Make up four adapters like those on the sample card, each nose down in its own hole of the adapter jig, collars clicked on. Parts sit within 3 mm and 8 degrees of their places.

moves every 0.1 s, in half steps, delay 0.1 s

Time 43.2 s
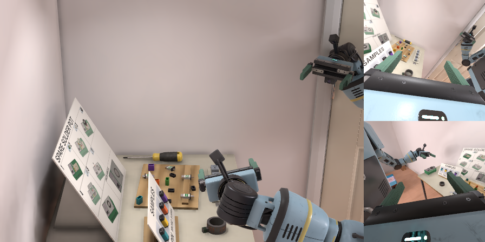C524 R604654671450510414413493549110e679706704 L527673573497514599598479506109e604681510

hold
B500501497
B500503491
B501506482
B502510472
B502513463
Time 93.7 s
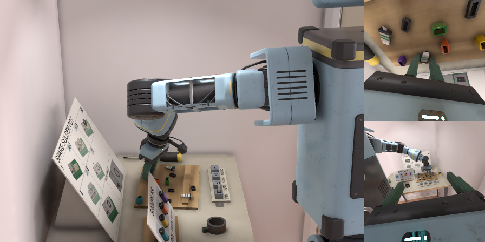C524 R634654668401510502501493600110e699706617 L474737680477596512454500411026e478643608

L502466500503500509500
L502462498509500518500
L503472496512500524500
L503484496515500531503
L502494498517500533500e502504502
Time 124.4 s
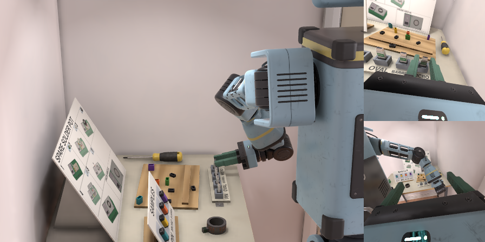C524 R634654668401510502501493600110e699706617 L528728690403525498498500600027e539659659

L477478480512474492500e469470505
L473490477512470492500e468484497
L471496477514468490500
L471498477514468490500
L472502475514468490500
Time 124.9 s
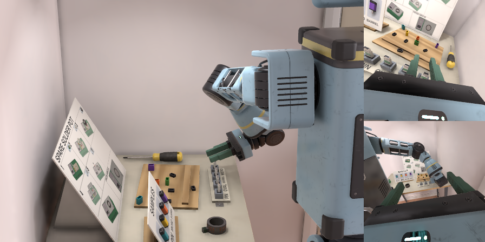C524 R634654668401510502501493600110e699706617 L522722685408533478474490596027e529652659

L471500477514468490500
L471500477514468490500e462486487
L471500477514470490503e462482487
L471500477514470490500e458486483
L471500477514468490500
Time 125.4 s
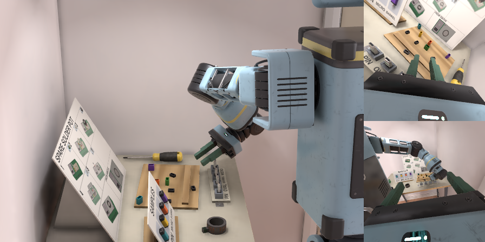C524 R634654668401510502501493600110e699706617 L513723678423547456443481580030e516648654

L471500477514468490500
L471500477514468492500
L471500477514468492500
L471500477514470490500
L471500477514470490500
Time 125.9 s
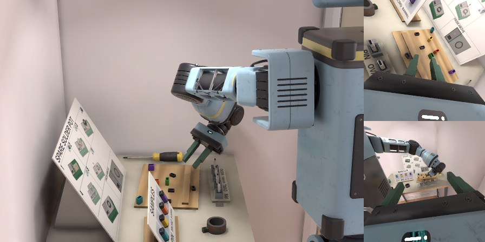C524 R634654668401510502501493600110e699706617 L506723672441558444422478558030e506647648

L471500477514468490500
L471500477514468490500
L471500477516470491500
L471500477514470490500
L471500477514468490503
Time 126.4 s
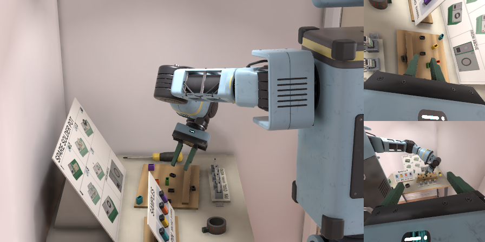C524 R634654668401510502501493600110e699706617 L498723666465571439407480530030e494644637

L471500477514468490500e463484455
L471500477514468490500
L471500477514468490500
L472500475514470490500
L471500477516470491500
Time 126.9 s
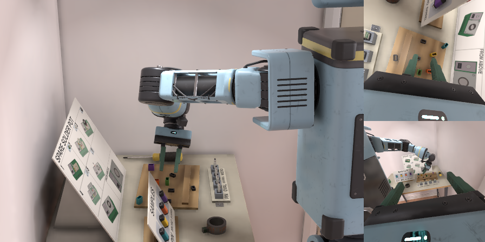C524 R634654668401510502501493600110e699707618 L490723659491581443401487498033e484641624

L471502477516468491500
L471506477514468490500
L473516479512472492500
L479528482509478493500
L486532487507484495500
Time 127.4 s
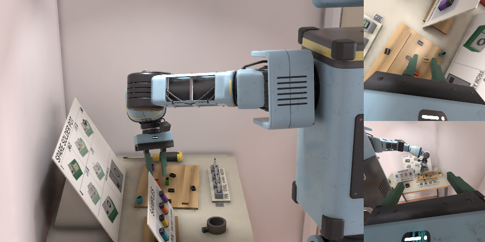C524 R634654668401510502501493600110e699707618 L483724653513588455405498468033e477639610

L493528495
L498518500502498500500
hold
hold
hold
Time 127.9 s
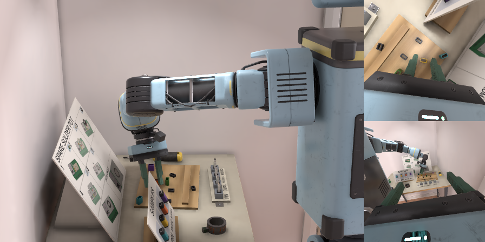C524 R634654668401510502501493600110e699707618 L481730651519589459408501461033e477641608

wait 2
L500508498
L500516498
L500522498
L500524500
L500520500
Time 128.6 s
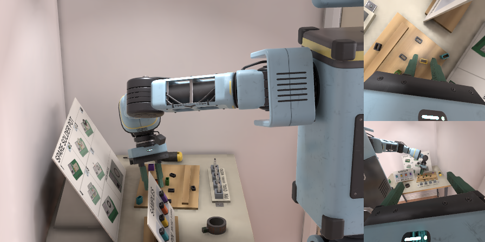C524 R634654668401510502501493600110e699707618 L481733651518589459408501461033e478643609

L500516500
L500510500
hold
hold
L500500500500500500477
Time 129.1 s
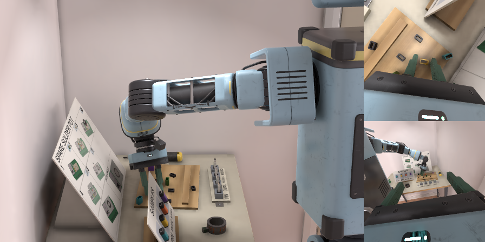C524 R634654668401510502501493600110e699707618 L481737651518589459408501461033e478645610

hold
hold
hold
hold
hold
L500490500
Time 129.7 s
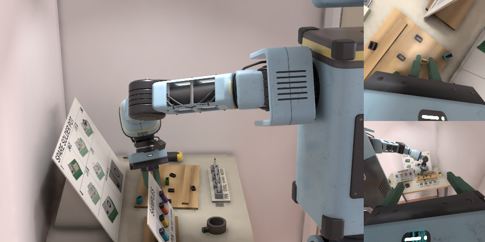C524 R634654668401510502501493600110e699707618 L481737651518589459408501461018e478645610

L502476500500498500500
L512462500500492500500
L525458498498482500500e491474482
L538466500498474500500
L548480502500466500500
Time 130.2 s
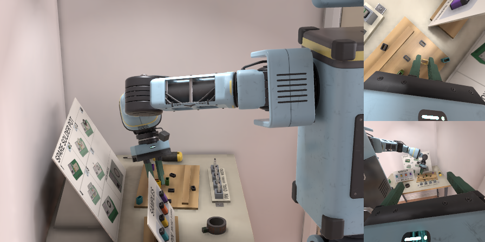C524 R634654668401510502501493600110e699706618 L485729651522589461412501453018e477641607

L553490499500464500500
L555490499500464500500
L555490499500462500500
L555492501500462498500
L553492501500464498500
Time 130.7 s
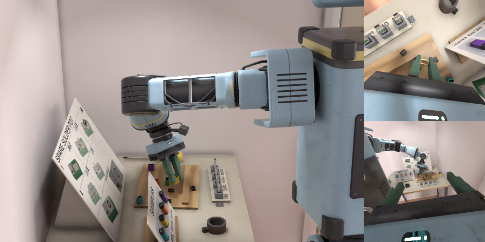C524 R634654668401510502501493600110e699706617 L499726651534589470433500425018e475638601

L553492501500464500500
L555492501500462500500
L555492501500462500500
L553490499500464500500
L555490501500464500500
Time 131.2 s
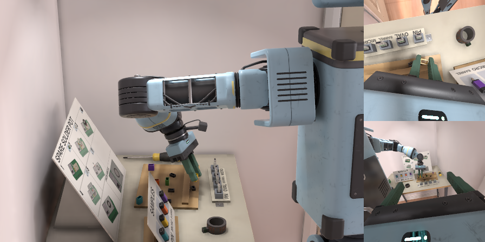C524 R634654668401510502501493600110e699706617 L514723651542589484463500407018e474637595

L555492501500462500500
L553494501500464500500
L545496499500468500500
L536500500500474498500
L524506500500484498500
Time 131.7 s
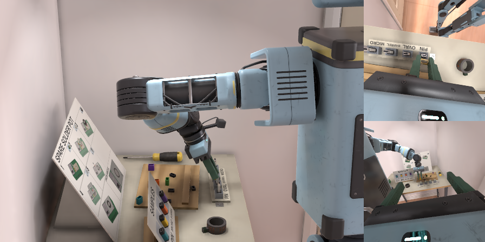C524 R634654668401510502501493600110e699706617 L528722651545589498495500400018e473636591

L514510498500490500500
L506508499
hold
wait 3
L500504502
L500508502
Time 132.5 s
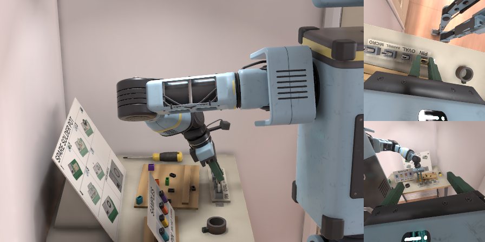C524 R634654668401510502501493600110e699706617 L531723651545589501502500400018e473637591

L500510500e501498508
L500510500
L500510500
L500512500
L500512500
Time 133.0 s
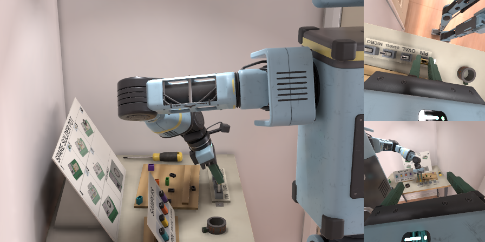C524 R634654668401510502501493600110e699706617 L531726651545589501502500400018e474637593

L500512500
L500516500
L500518500
L500518500
L500514500
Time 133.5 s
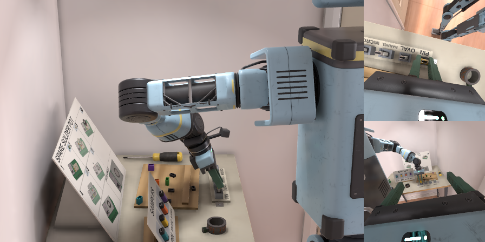C524 R634654668401510502501493600110e699706617 L531730651545589501502500400018e474639595

L500510500
L500506500
hold
hold
hold
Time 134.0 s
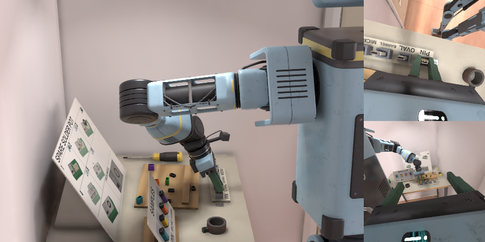C524 R634654668401510502501493600110e699706617 L531732651545589501502500400018e474640595

L500500500500500500513
hold
hold
hold
L500496500
L500486500
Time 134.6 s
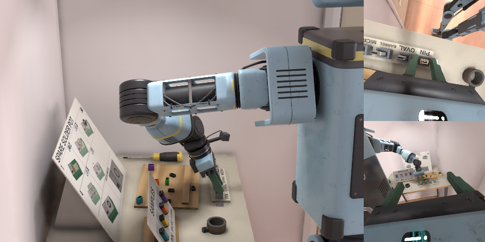C524 R634654668401510502501493600110e699706617 L531732651545589501502500400031e474640595

L494478499500506500500
L484474497500516500500
L476480496500526500500
L468492495500532500500
L466498494500534498500
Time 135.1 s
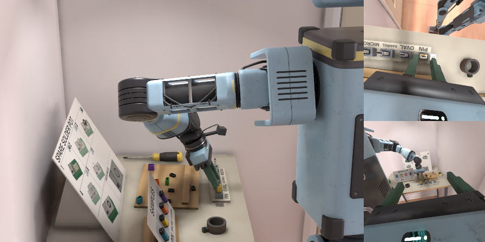C524 R634654668401510502501493600110e699706617 L527727650545589495487500401031e474638594

L465500494500536498500
L465500494500536500500
L465500494500536502500
L465500494500536500500
L465502494500536500500
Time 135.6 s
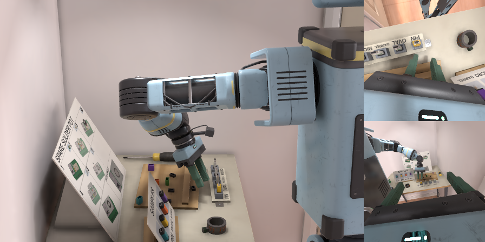C524 R634654668401510502501493600110e699706617 L516727649540589479452501413031e474639597

L465502494500536500497
L465500494500536500500e503496519
L465500494500536502500
L465500494500536502500
L463502494498536500500
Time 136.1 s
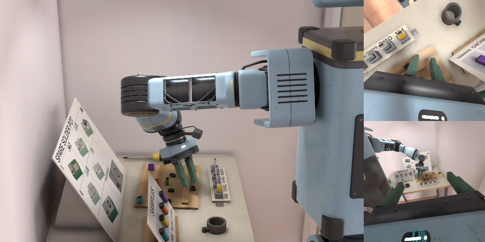C524 R634654668401510502501493600110e699706617 L507727647531589468427501432028e475638600

L465502494500536500500
L465500494500536500500
L465500494500536502500
L465502494500536502500
L465502492500536500500
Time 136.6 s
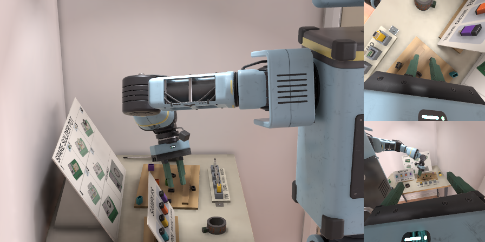C524 R634654668401510502501493600110e699706617 L497727646518589459408501461028e475639602

L463500492500536500500
L463500494500536500500
L465500494500536500500
L465500494500536500500
L465500494500534502500
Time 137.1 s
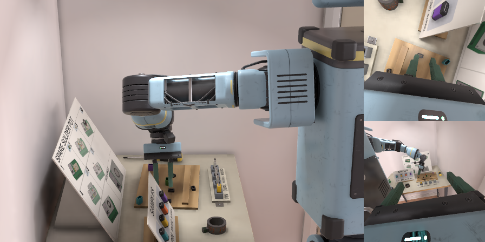C524 R634654668401510502501493600110e699706617 L487727644504589455400501494028e475639603

L465502494500534502500
L465502494500536500497
L465500494500536500500e497490493
L465500494500536500500
L465502494500536500500
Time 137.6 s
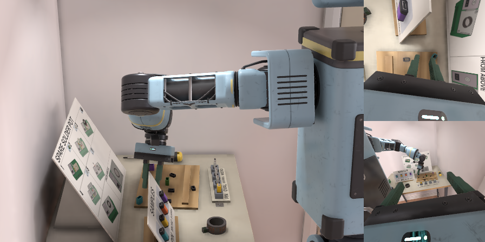C524 R634654668401510502501493600110e699706617 L477728642488589457404501528025e475638601

L467504492500532500500
L472506495500528500500
L480508497500520500500
L488510498502512500500
L492510499502506500500
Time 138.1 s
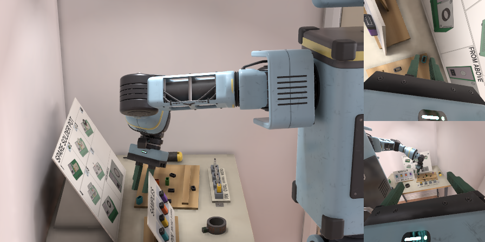C524 R634654668401510502501493600110e699706617 L470729641478589461414501552025e474637599

hold
hold
hold
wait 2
L502508500498502502500
L504516499
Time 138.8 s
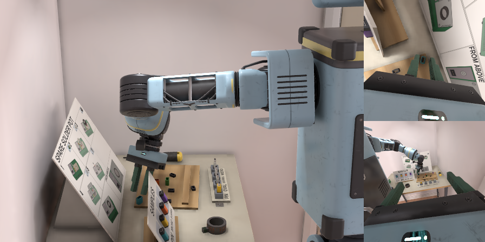C524 R634654668401510502501493600110e699706617 L469731641476589462416501554025e474637599

L502522498
L498522500
L500522500
L500518500
hold
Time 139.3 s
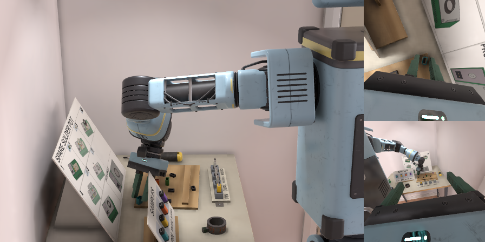C524 R634654668401510502501493600110e699706617 L470737640476589461416501554025e475640601

L500502500
L500500500500502500474
hold
hold
hold
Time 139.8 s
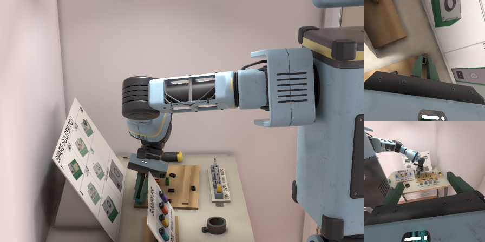C524 R634654668401510502501493600110e699706617 L470737640476589462416501554011e475640601

hold
hold
L500490500
L504480501500498500500
L513466506500496500500
L529456511500492500500
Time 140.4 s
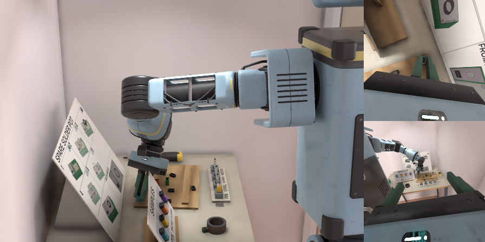C524 R634654668401510502501493600110e699706617 L470734641476589461416500554011e475639600

L553464521500484500500
L576478529500478500500e508498536
L585486535500476500500e512502549
L587488535500476500500
L588490533500474500500
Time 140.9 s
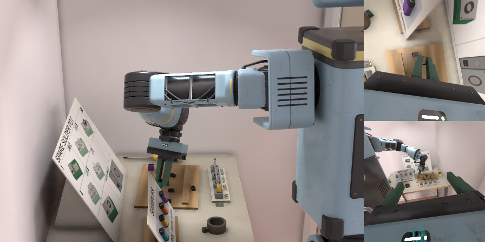C524 R634654668401510502501494600110e699706617 L491726649484589458407500536011e477638609

L588488533500474500500
L588490533500476500500
L588490533500476500500
L588488533500474498500e524506549
L586490533500476498500e526504549
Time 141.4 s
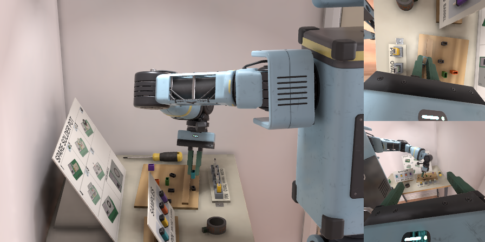C524 R634654668401510502501493600110e699706617 L513723657493589455401499515011e481641619

L574494531500478500500
L561498525500482500500
L540504515500488498500
L521510508
L508510501500498500500
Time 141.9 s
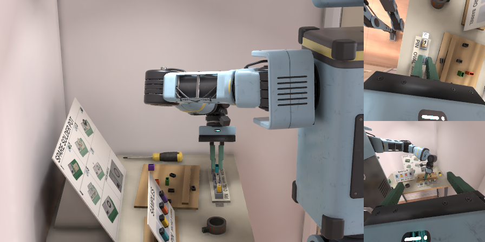C524 R634654668401510502501493600110e699706617 L529722663501589455400500499011e488643629

hold
L498500500
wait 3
L500502502
L498504502498498498500
L498508500
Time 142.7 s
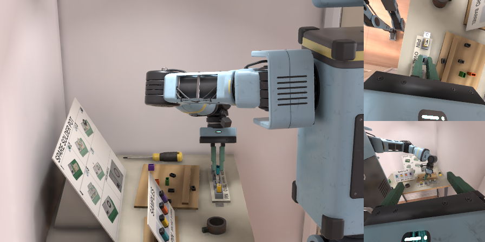C524 R634654668401510502501493600110e699706617 L529723663501589455400500498011e488644630

L500512500
L500514500
L500514500
L500512500
L500512500
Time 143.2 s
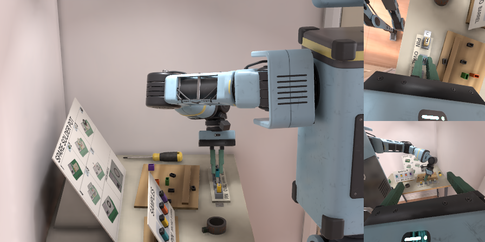C524 R634654668401510502501493600110e699706617 L529727663502589454400501497011e489646630

L500514500
L500518500
L500518500
L500514500
L500510500
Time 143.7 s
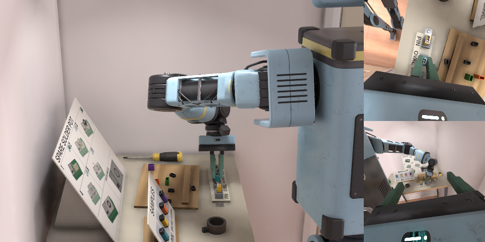C524 R634654668401510502501493600110e699706617 L529731663502589454400501497011e490648631

L500506500
L500504500
hold
hold
L500502500500500500513
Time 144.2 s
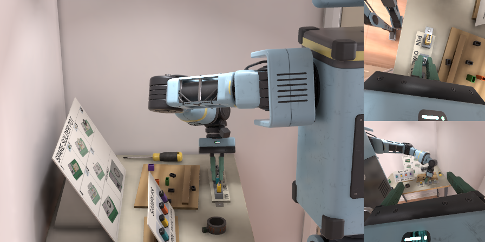C524 R634654668401510502501493600110e699706617 L529732663502589454400501497011e490649631

hold
hold
hold
L500494500
L500484500
L496468501500504500500
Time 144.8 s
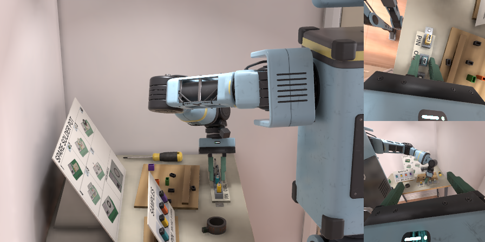C524 R634654668401510502501493600110e699706617 L529732663502589454400501497024e490649631

L491452505500508500500
L482448511502516498500e492468501
L471460517503526496500
L462476522503534496500
L458492523503536496500
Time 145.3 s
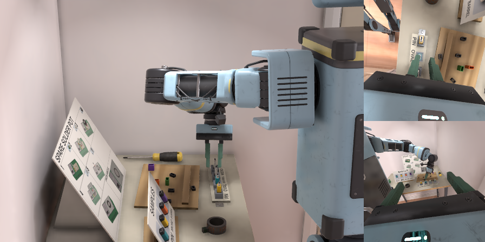C524 R634654668401510502501493600110e699706617 L525721666497590456401502510024e488642630

L459498524505536497500
L459500524505536497500
L459500524505536497500
L460500522505536497500
L459500524505534497500
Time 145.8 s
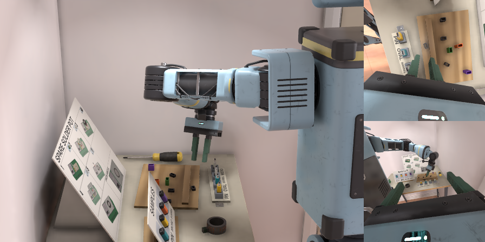C524 R634654668401510502501493600110e699706617 L514720672486591462410504543024e488641630

L458500523505534497500
L458500523504536499500
L460500522504536499500
L460500522505536497500e493488495
L460500522505536497500
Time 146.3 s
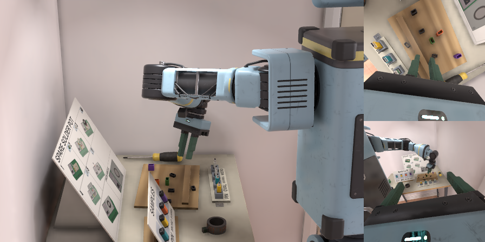C524 R634654668401510502501493600110e699706617 L502720679477593472430504571024e486639628

L459500524505536497500
L459500524505534497500
L458500523505534497500
L459500524505536497500
L459500524505536497500
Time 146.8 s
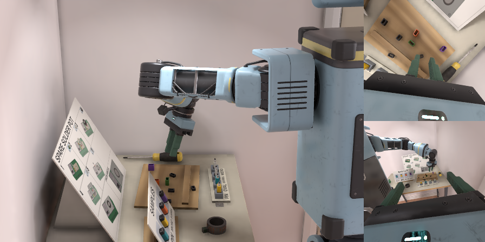C524 R634654668401510502501493600110e699707618 L490720686473595485461503592024e484637625

L459500524505536497500
L459504524505536497500
L460512522503536496500
L466528519503530496500
L478546512503520496500
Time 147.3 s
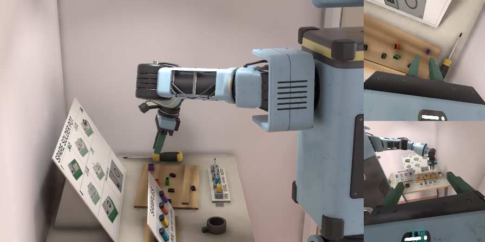C524 R634654668401510502501493600110e699707618 L480721691473596497491501600024e483637623

L489548506502510498500
L495536503e509510510
L500520502
L500506500
hold
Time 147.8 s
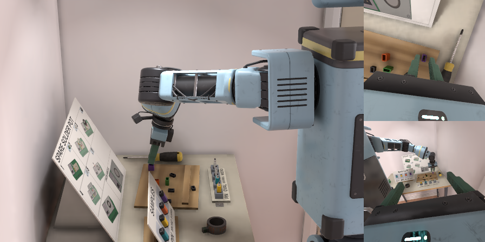C524 R634654668401510502501493600110e699706618 L476731693474597501501499600024e485641625

hold
hold
hold
L500506502
L500514502500502502500
L500522500
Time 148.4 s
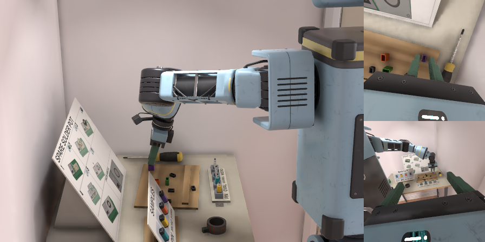C524 R634654668401510502501493600110e699706617 L476732693474597501501500600024e485642625

L498522500
L498520500
L500516500
hold
hold
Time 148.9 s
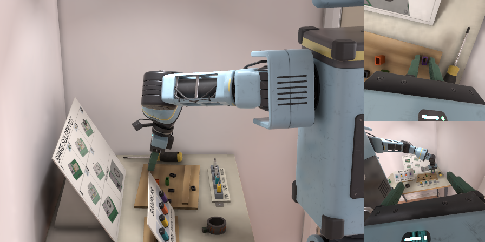C524 R634654668401510502501493600110e699706617 L476737693474596501502500600024e486644627

L500500500500500500476
hold
hold
hold
hold
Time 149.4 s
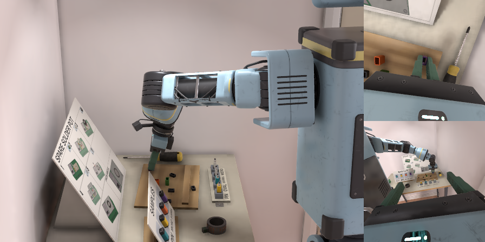C524 R634654668401510502501493600110e699706617 L476737693473596501502500600011e486645627

hold
L500492500
L502480498
L509464497500506500500
L517458495500516500500
L530466491500526500500
L539480488498532500500
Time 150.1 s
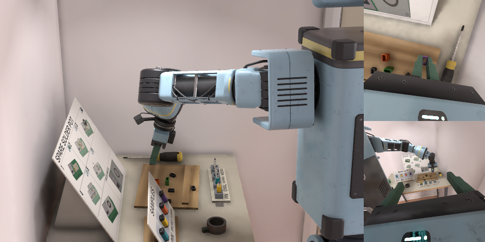C524 R634654668401510502501493600110e699706617 L479729692473596503510499600011e483640622

L541490487498534500500
L540494489500534498500
L542494489500536498500e492488486
L541494487500536500500
L543494487500534500500
